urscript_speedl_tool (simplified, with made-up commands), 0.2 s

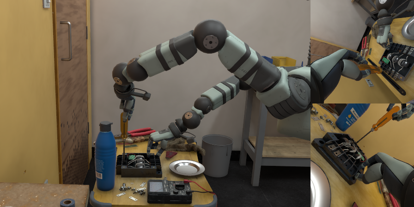R 6 535 1243, -31 95 -3, -94 -31 -14, 7, tips 13 25 104, 13 51 106, 6 38 53, -9 36 46. L -89 363 1161, -16 98 6, -17 3 -98, 16, tips 13 -24 104, 20 -51 105, 6 -55 105, -9 -36 47. Camera 566, 1 26 97, 100 -3 0

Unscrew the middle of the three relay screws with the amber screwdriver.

right: speedl(in_tool([0.000, 0.000, 0.000, 0.00, 0.00, 0.00]), a=5)
right: rq_move(255)
right: set_thumb([0.000, 0.000, 0.000])
right: set_index([0.000, 0.000, 0.000])
right: set_middle([0.000, 0.000, 0.000])
right: set_ring([0.000, 0.000, 0.000])
left: speedl(in_tool([0.014, 0.001, 0.012, 0.06, 0.01, 0.32]), a=5)
left: rq_move(253)
left: set_thumb([0.000, 0.000, 0.000])
left: set_index([0.000, 0.000, 0.000])
left: set_middle([0.000, 0.000, 0.000])
left: set_ring([0.000, 0.000, 0.000])
